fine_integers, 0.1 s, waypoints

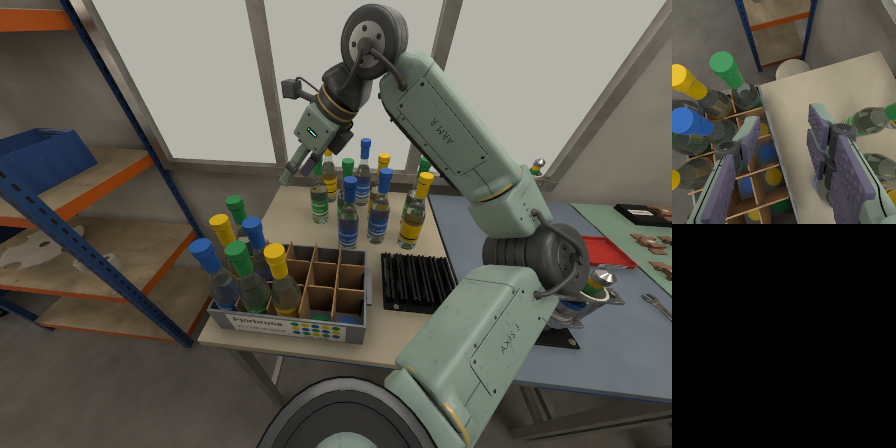R 631 133 287, 17 55 -82, 95 -31 -1, 46. Base. Head 6 42. Camera 239 9 508, 74 8 -67, 11 -99 0
63134,13258,28689,-21788,-15847,-6828,4565,0,0,0,1058,7347

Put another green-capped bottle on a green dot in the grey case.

73184,13319,28689,-22820,-14734,-7271,4565,-22,15,-1,909,7240
